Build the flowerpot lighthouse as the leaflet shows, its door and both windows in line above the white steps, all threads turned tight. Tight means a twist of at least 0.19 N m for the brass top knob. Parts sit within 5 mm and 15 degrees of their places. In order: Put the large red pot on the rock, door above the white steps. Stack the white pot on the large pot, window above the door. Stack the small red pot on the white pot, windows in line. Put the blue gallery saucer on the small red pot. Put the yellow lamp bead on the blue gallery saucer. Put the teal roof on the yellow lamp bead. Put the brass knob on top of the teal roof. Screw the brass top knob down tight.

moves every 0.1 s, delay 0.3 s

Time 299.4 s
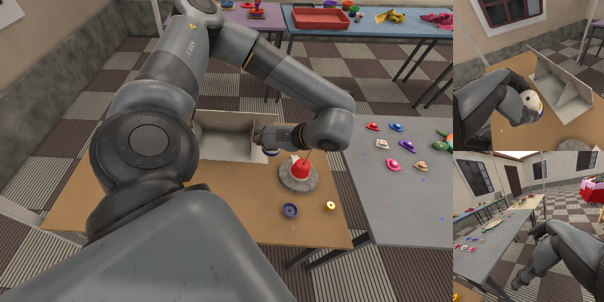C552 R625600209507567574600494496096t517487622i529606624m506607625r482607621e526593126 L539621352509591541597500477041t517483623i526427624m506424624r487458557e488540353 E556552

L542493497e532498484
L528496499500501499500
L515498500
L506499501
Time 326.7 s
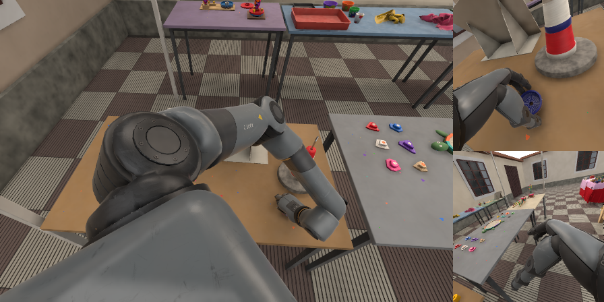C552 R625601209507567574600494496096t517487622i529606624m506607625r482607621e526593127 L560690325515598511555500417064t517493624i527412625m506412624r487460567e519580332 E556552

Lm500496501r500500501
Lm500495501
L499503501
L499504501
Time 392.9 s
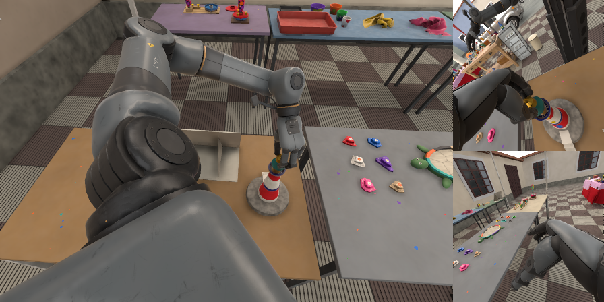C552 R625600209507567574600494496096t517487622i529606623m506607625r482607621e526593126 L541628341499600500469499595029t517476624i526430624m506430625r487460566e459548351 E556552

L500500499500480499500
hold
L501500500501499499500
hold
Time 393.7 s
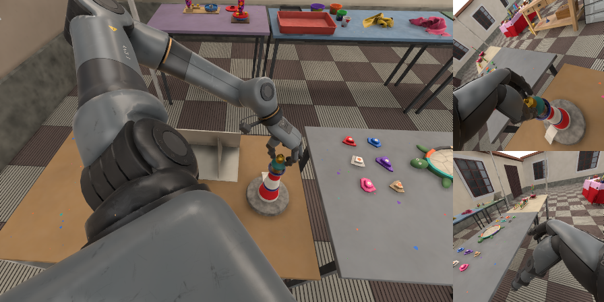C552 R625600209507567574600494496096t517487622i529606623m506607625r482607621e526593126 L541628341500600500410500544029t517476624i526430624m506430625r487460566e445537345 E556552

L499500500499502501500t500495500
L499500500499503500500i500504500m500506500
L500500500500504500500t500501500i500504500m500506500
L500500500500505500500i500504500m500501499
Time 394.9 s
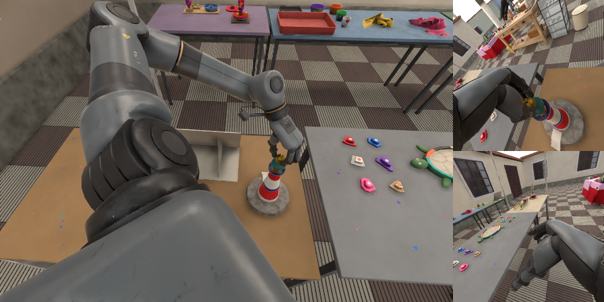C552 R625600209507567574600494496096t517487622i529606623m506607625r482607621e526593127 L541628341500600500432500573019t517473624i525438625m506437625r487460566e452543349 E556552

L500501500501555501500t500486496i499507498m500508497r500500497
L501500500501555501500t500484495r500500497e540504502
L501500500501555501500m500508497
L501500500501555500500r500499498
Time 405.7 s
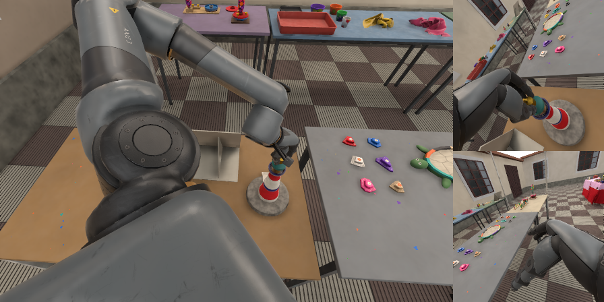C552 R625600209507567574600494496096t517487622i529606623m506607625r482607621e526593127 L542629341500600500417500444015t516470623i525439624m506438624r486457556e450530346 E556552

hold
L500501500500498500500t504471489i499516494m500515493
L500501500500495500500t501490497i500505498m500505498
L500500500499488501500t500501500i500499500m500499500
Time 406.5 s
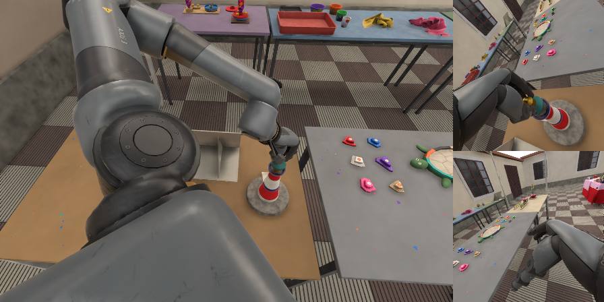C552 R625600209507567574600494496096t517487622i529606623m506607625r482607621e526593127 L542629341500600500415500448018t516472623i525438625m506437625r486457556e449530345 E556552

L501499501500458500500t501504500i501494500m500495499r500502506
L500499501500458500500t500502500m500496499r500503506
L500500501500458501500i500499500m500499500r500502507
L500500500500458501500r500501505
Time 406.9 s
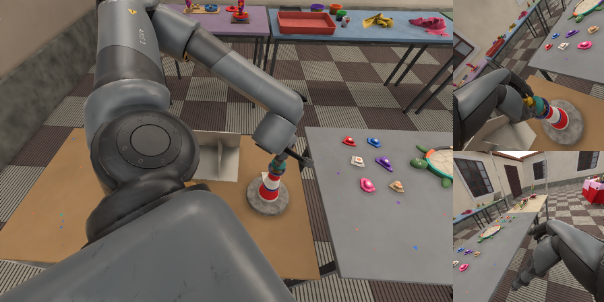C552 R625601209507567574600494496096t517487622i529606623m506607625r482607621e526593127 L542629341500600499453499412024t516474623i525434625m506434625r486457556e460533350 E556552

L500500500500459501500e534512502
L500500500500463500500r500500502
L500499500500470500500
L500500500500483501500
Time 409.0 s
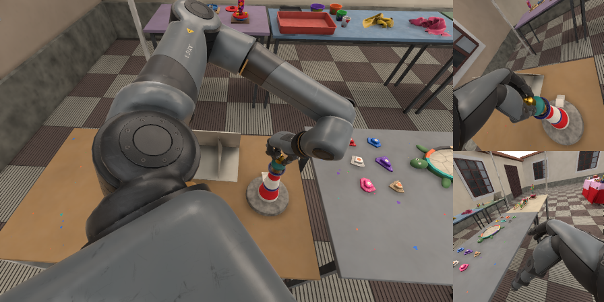C552 R625601209507567574600494496096t517487622i529606623m506607625r482607621e526593127 L542629342500600500556500417016t516470623i525438624m506438624r487460564e484543354 E556552

L500500500500510500500r500499497
L500500500500518500500
L500500500500525500500
L500501500500530499500r500499499
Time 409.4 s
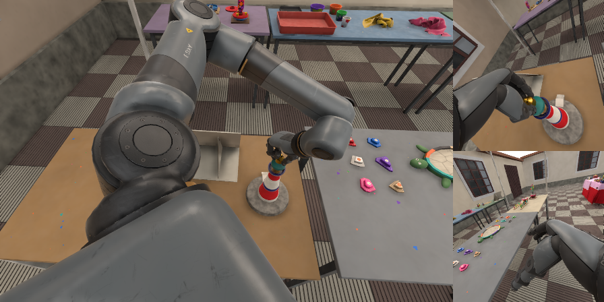C552 R625601209507567574600494496096t517487622i529606623m506607625r482607621e526593127 L542629342500600499555500417016t516470623i525438624m506438624r487460560e484542354 E556552

L500501500500532499500
L500500500500532500500
L500500500500532500500
L500500500500532500500
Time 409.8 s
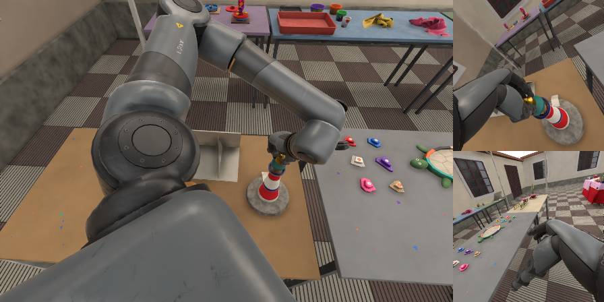C552 R625601209507567574600494496096t517487622i529606623m506607625r482607621e526593127 L542629341500600500521500402015t517470623i525438624m506438624r487459558e478539354 E556552

L500500500500531500500
L500500500500524500500
L501500500500515500500
L501500500500507500500t501463482i498521492r500499499
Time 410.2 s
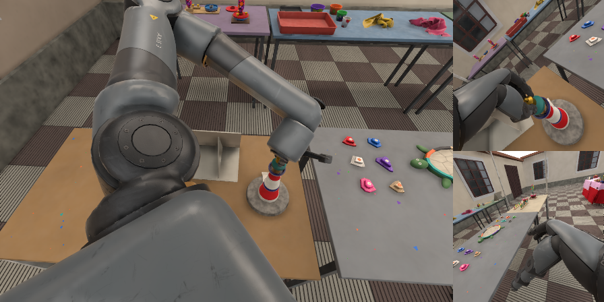C552 R625600209507567574600494496096t517487622i529606623m506607625r482607621e526593127 L542629341500600499479499402015t518470623i525438624m506438624r487458557e466535352 E556552

hold
hold
L501500500500504500500
L501500500500508500500
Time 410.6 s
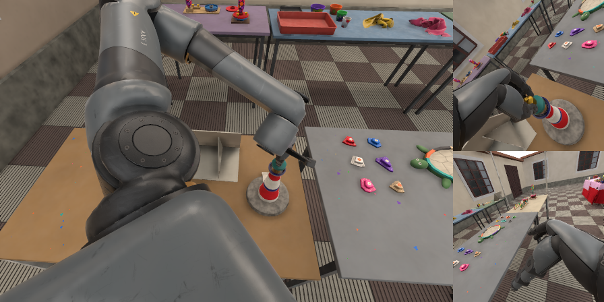C552 R625600209507567574600494496096t517487622i529606623m506607625r482607621e526593126 L542629341500600499450499413015t520470623i525437624m506439624r487458557e459533350 E556552

L500500500500512500500
L500500500500516500500
L500500500500515500500t500464483
L500500500500511500500
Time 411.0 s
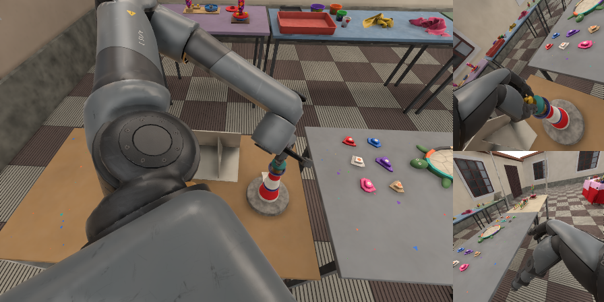C552 R625600209507567574600494496096t517487622i529606623m506607625r482607621e526593127 L542629341500600500446500416015t519470623i525437624m506439624r486457556e457533349 E556552

L501500500500506500500
hold
hold
L501500500500501500500t499480493i499511496m500509496
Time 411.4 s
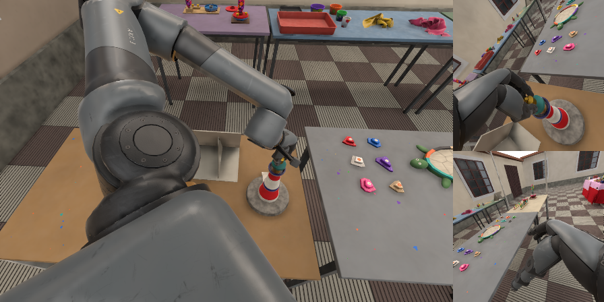C552 R625600209507567574600494496096t517487622i529606623m506607625r482607621e526593126 L541629341500600500429500429015t519470623i525437624m506439624r486457556e453531347 E556552

Lt500501500i500501500m500501500
Li500499500m500499500
Lt499501500i500498500m500498500
Lt499501500i500498500m500497500
Lt499501500i500497500m500497500
Lt499508500i501492500m500491500r500501504
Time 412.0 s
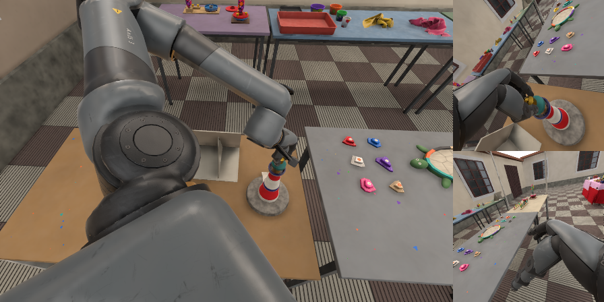C552 R625600209507567574600494496096t517487622i529606623m506607625r482607621e526593126 L542629341500600500428500431019t520472623i525436625m506438624r486457556e452531347 E556552

Lt498514500i501487500m500484500r500503506
Lt498514500i501487500m500485500r500503507
Lt498508500m500491500r500501505
Lt499503500r500500504
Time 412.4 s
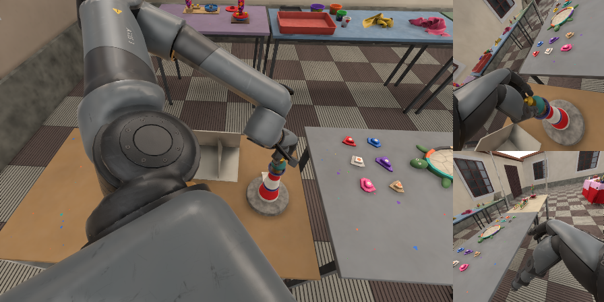C552 R625600209507567574600494496096t517487622i529606623m506607625r482607621e526593127 L542629341500600500428500431026t519475623i525431625m506433624r486457557e452531347 E556552

hold
Lr500500502
hold
hold
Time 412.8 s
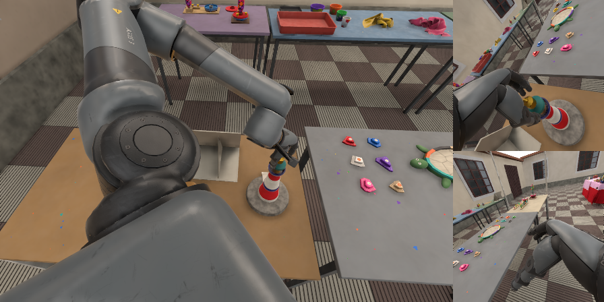C552 R625600209507567574600494496096t517487622i529606623m506607625r482607621e526593126 L542629341500600500428500431053t517488624i527419625m506419624r487460565e452531347 E556552

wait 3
L500499500
L500498500
L499492500
L499482500
L501471499498500499500
L504462497496500497500
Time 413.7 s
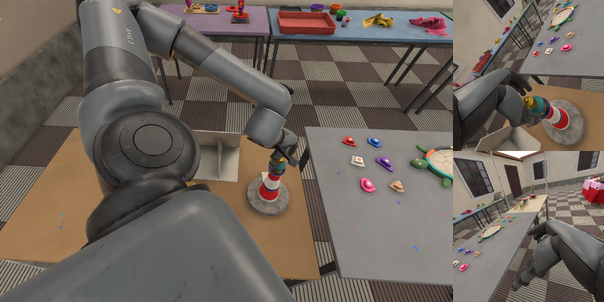C552 R625600209507567574600494496096t517487622i529606623m506607625r482607621e526593126 L542628341500600500428500431053t517488624i527419625m506418624r487460567e452531347 E556552

L512463492494500494500
L524470484491500490500
L533478479489501489500
L534484478489501490500
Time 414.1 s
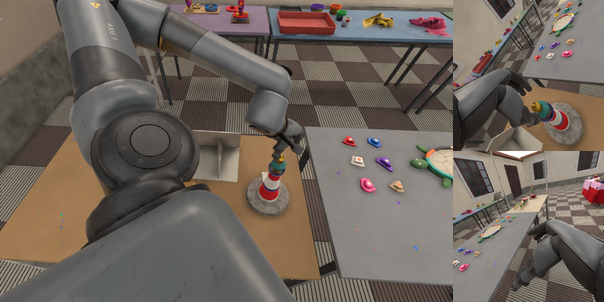C552 R625600209507567574600494496096t517487622i529606623m506607625r482607621e526593126 L542617341502600497428499431053t517488624i527419625m506418624r487460567e445528343 E556552

L529488481490500491500
L521491485492500493500
L513494491496500495500e509498503
hold
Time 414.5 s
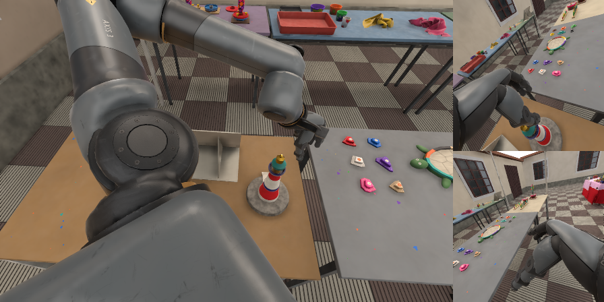C552 R625600209507567574600494496096t517487622i529606623m506607625r482607621e526593126 L555606332517597482427500431053t517488624i527419625m506418624r487460567e448527344 E556552

L501499499
hold
hold
hold
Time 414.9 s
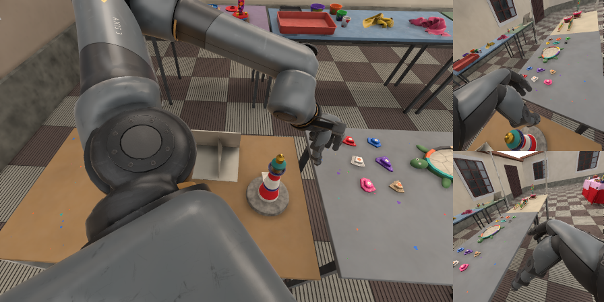C552 R625600209507567574600494496096t517487622i529606623m506607625r482607621e526593126 L562603327523594475427500431053t517488624i527419625m506418624r487460567e452527346 E556552

hold
hold
hold
hold
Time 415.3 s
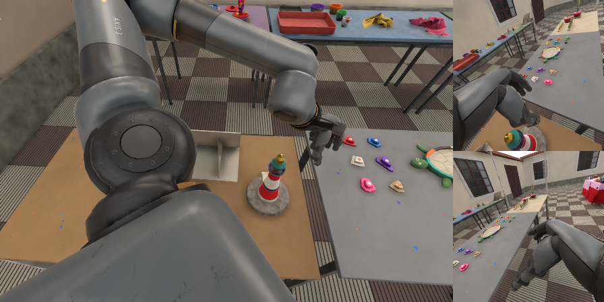C552 R625600209507567574600494496096t517487622i529606623m506607625r482607621e526593126 L562603327524594475427500431053t517488624i527419625m506418624r487460567e452527346 E556552

hold
hold
hold
hold
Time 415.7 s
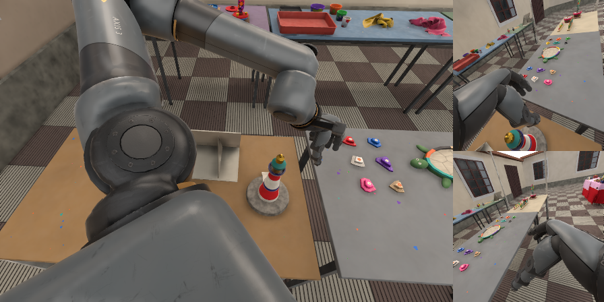C552 R625600209507567574600494496096t517487622i529606623m506607625r482607621e526593126 L562603327524594475427500431053t517488624i527419625m506418624r487460567e452527346 E556552

done
